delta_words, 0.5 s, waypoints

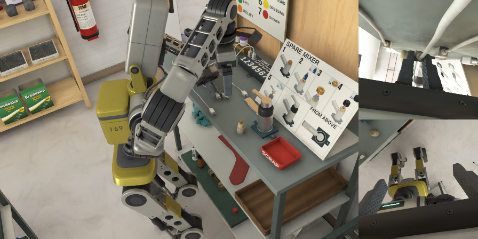R 54 625 817, 0 100 0, 5 0 -100, 110. L 43 1054 1269, 40 50 -76, 89 0 46, 15. Base. Camera 1085, -8 68 73, 99 12 0

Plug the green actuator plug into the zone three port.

R right 0 L right 56 up 69 away 50 tipaway 22 cw 1 tipleft 12 close 15
